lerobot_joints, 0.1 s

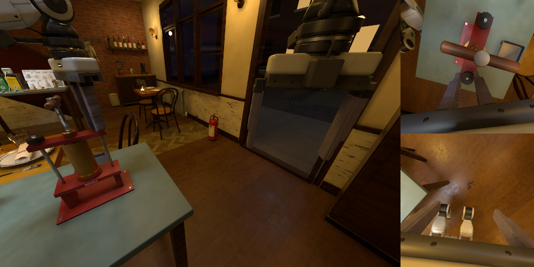R joints 140 16 -111 77 -43 98 -126, 434 -75 243, 0 0 -100, 0 -100 0, 128. L joints -20 128 39 82 125 -107 4, 408 414 241, 0 0 -100, 22 98 0, 29. Torso joints 197. Base. Head 17 27. Camera 158 27 395, 85 26 -46, 29 -96 0
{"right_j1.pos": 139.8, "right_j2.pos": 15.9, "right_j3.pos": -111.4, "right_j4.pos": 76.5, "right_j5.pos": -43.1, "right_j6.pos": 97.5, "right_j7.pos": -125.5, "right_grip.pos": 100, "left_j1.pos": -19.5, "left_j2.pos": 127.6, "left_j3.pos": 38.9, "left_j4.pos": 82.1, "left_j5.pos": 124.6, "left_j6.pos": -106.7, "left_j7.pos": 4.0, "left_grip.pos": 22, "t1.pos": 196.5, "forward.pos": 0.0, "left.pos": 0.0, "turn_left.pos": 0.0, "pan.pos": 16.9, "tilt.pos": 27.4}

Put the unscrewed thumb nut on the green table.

{"right_j1.pos": 139.9, "right_j2.pos": 15.9, "right_j3.pos": -111.4, "right_j4.pos": 76.6, "right_j5.pos": -43.0, "right_j6.pos": 97.5, "right_j7.pos": -125.5, "right_grip.pos": 100, "left_j1.pos": -16.8, "left_j2.pos": 129.5, "left_j3.pos": 33.9, "left_j4.pos": 82.3, "left_j5.pos": 127.2, "left_j6.pos": -104.6, "left_j7.pos": 30.5, "left_grip.pos": 0, "t1.pos": 196.6, "forward.pos": -0.3, "left.pos": 0.0, "turn_left.pos": 0.0, "pan.pos": 16.9, "tilt.pos": 27.4}
